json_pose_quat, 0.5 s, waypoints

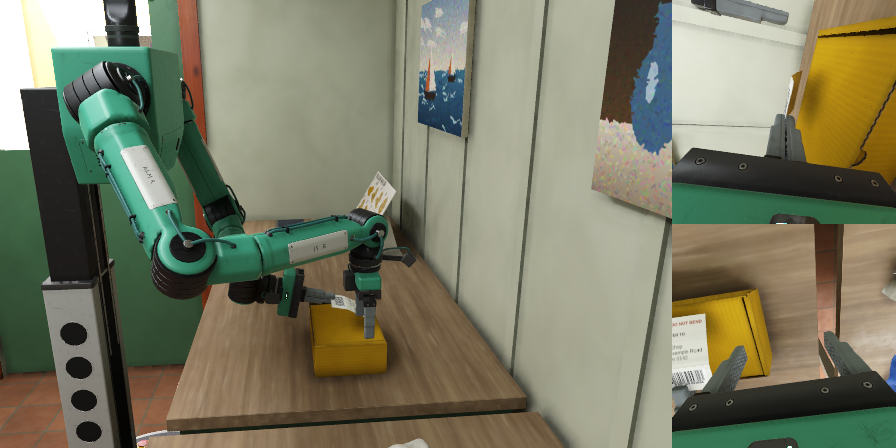R 584 -332 161, 0 1 -100, 4 -100 -1, 96. L 522 -168 145, 98 1 -20, -20 1 -98, 0. Base. Camera 434 -1350 668, 9 96 -27, 100 -9 -1
{"right": {"position": [0.584, -0.332, 0.161], "rotation": [0.003, -1.000, -0.019, 0.002], "gripper": 0.096}, "left": {"position": [0.522, -0.168, 0.145], "rotation": [0.449, -0.549, 0.549, -0.443], "gripper": 0.000}, "base": [0.000, 0.000, 0.000]}

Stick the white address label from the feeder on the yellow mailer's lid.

{"right": {"position": [0.588, -0.293, 0.152], "rotation": [0.004, -1.000, -0.014, 0.003], "gripper": 0.060}, "left": {"position": [0.522, -0.168, 0.130]}}
